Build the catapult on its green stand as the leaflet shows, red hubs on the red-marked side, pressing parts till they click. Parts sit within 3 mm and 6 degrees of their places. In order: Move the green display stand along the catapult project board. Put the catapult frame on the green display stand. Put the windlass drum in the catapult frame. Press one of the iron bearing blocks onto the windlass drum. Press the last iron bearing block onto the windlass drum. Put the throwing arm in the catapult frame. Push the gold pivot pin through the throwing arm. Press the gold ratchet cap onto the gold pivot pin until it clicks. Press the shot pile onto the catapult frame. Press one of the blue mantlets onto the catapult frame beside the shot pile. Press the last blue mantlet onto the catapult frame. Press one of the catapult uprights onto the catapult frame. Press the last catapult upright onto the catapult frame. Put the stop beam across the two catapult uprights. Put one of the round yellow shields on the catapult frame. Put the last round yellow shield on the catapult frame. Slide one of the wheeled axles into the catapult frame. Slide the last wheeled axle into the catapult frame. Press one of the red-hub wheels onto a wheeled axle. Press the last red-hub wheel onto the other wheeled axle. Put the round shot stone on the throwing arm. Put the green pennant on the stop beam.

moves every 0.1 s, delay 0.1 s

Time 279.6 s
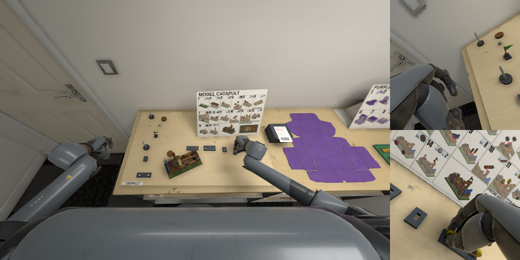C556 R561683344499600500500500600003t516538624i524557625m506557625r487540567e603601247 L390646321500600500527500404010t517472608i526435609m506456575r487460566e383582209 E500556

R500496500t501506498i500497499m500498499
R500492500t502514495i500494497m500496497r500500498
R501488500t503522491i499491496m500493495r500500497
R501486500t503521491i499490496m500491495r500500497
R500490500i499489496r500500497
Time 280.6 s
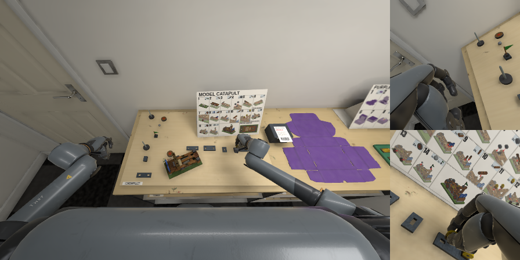C556 R561677344499600500500500600000t517540623i524556625m506556624r487540560e606598247 L390646321500600500527500404010t517472608i526435609m506456575r487460566e383582209 E500556

R499478499
R494467498500498500500e513483502
R487462495500497500500r500501499e513482503
R472472490500495500500e505493502
R458486484500492500500
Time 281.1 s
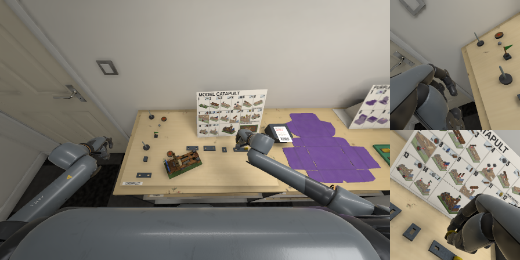C556 R557662342499600501497499600000t517540623i524556625m506556624r487541557e610592247 L390646321500600500527500404010t517472608i526435609m506456575r487460566e383582209 E500556

R450495482501491500500
R449499481501491500500
R449500481500491500500
R449500482500492500500e482518507
R449500482501492501500e481517508
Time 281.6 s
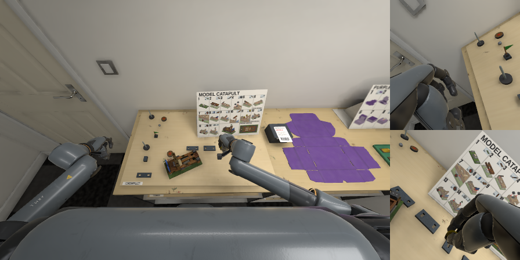C556 R530660332499600501481499598000t517540623i524556625m506556624r487542557e604599248 L390646321500600500527500404010t517472608i526435609m506456575r487460566e383582209 E500556

R449500481501491501500e479517507
R449500481501491501500e477517508
R449500481500491501500
R450500481500491500500
R451501482501492500500
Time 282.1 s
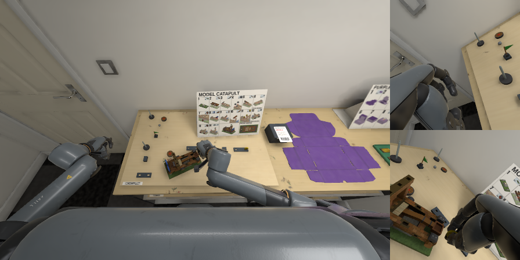C556 R502660321498600503465497593000t517540623i524556625m506556624r487542557e592609253 L390646321500600500527500404010t517472608i526435609m506456575r487460566e383582209 E500556

R457505484501493501500
R466510487500494501500t502519493i499488495r500501499e480508506
R481516492500496501500e489504504
R494519498
R500517500
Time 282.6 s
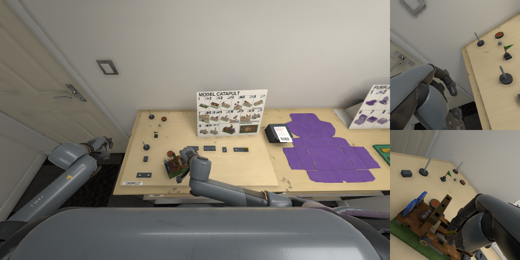C556 R484666314497600504455496589000t516540624i524556625m506556624r486543556e580615256 L390646321500600500527500404010t517472608i526435609m506456575r487460566e383582209 E500556

R501513500
R501507500
hold
hold
hold
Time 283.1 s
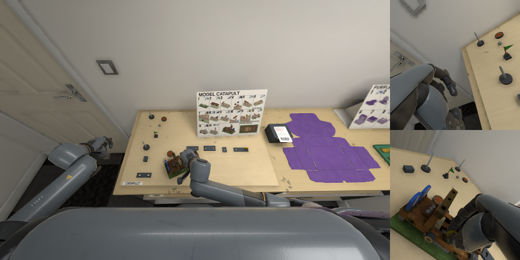C556 R484670315497600503455495589000t516540624i524556625m506556624r486543556e579615255 L390646321500600500527500404010t517472608i526435609m506456575r487460566e383582209 E500556

R500501500501501499500
R499503501501502499500
R499504501501502500500
R500504500
R500503500
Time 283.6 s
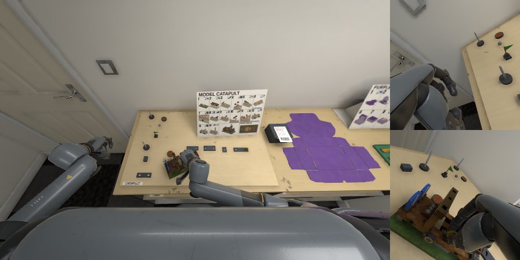C556 R484672315498600505457494590000t516540624i524556625m506556624r486543556e578616254 L390646321500600500527500404010t517472608i526435609m506456575r487460566e383582209 E500556

R500503500
R500504500
R500505500
R500504500
Rt504520492
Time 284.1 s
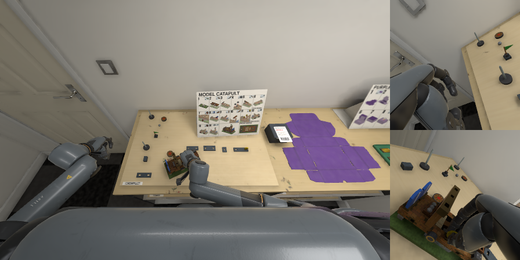C556 R484673315497600505457494590000t516540624i524555625m506556624r486543556e577616254 L390646321500600500527500404010t517472608i526435609m506456575r487460566e383582209 E500556

hold
hold
R500501500
R500500500t503515495i499492497m500493497
R500500500t501505498i500497499m500498499
Rt500499500i500501500m500501500
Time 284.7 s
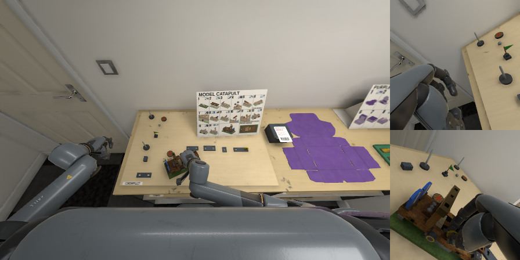C556 R484673315497600505457494590000t516539624i524556625m506556624r486543556e577616254 L390646321500600500527500404010t517472608i526435609m506456575r487460566e383582209 E500556

Rt500499500i500501500m500501500
Rt500499500i500502500m500502500
Rt500498500i500502500m500502500
Rt500493500i501505500m500506500r500499502
Rt500493500i501505500m500506500r500499505
Rm500503500r500498507
